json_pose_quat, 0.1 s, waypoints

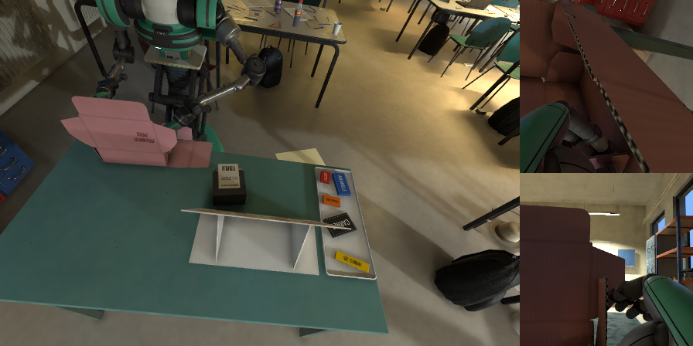R 500 -132 879, 71 53 -46, 66 -29 69, 87, tips 15 -3 125, 21 98 126, 4 100 125, -13 97 121, -28 98 106. L 573 113 805, 58 4 -81, -8 100 0, 0, tips 16 -41 124, 21 -53 126, 4 -53 125, -12 -50 121, -27 -50 109. Base. Camera 1220 448 1557, -62 6 -78, -7 99 13
{"right": {"position": [0.500, -0.132, 0.879], "rotation": [0.063, 0.615, 0.593, 0.516], "gripper": 0.087, "thumb": [0.015, -0.003, 0.125], "index": [0.021, 0.098, 0.126], "middle": [0.004, 0.100, 0.125], "ring": [-0.013, 0.097, 0.121], "little": [-0.028, 0.098, 0.106]}, "left": {"position": [0.573, 0.113, 0.805], "rotation": [0.305, -0.036, 0.952, 0.011], "gripper": 0.000, "thumb": [0.016, -0.041, 0.124], "index": [0.021, -0.053, 0.126], "middle": [0.004, -0.053, 0.125], "ring": [-0.012, -0.050, 0.121], "little": [-0.027, -0.050, 0.109]}, "base": [0.000, 0.000, 0.000]}

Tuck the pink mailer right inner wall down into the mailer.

{"right": {"position": [0.512, -0.119, 0.877], "rotation": [0.111, 0.531, 0.672, 0.504], "gripper": 0.076, "thumb": [0.015, 0.003, 0.126], "index": [0.021, 0.094, 0.126], "middle": [0.004, 0.095, 0.126], "ring": [-0.013, 0.094, 0.121], "little": [-0.028, 0.095, 0.107]}, "left": {"position": [0.574, 0.115, 0.800], "rotation": [0.298, -0.037, 0.954, 0.013], "thumb": [0.018, -0.066, 0.112], "index": [0.020, -0.032, 0.115], "middle": [0.004, -0.049, 0.123], "ring": [-0.011, -0.046, 0.119], "little": [-0.027, -0.050, 0.108]}, "base": [0.000, -0.001, 0.000]}
